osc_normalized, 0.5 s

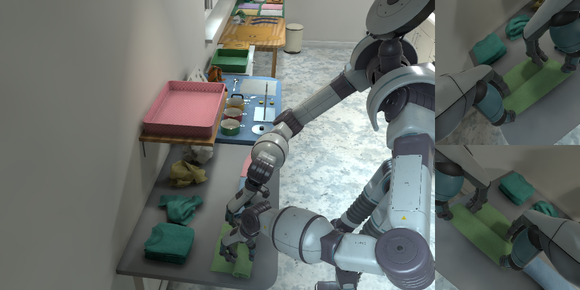R 518 224 803, -27 0 -96, 95 18 -27, 45, tips 21 25 153, 30 91 155, 6 91 155. L 515 385 801, -27 0 -96, -95 16 27, 45, tips 22 -25 153, 30 -91 155, 6 -91 155. Base. Camera 456 1285 1892, 13 -82 -56, -99 -15 -1

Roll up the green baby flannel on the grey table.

[0.006, -0.002, -0.021, -0.012, -0.072, -0.001, 0.45, 0.000, 0.037, 0.000, 0.000, -0.043, 0.000, -0.001, -0.042, 0.001, 0.007, -0.004, -0.019, -0.008, -0.072, -0.010, 0.45, 0.000, -0.034, 0.000, 0.000, 0.049, 0.000, 0.001, 0.041, -0.002, 0.000, 0.000, 0.000]
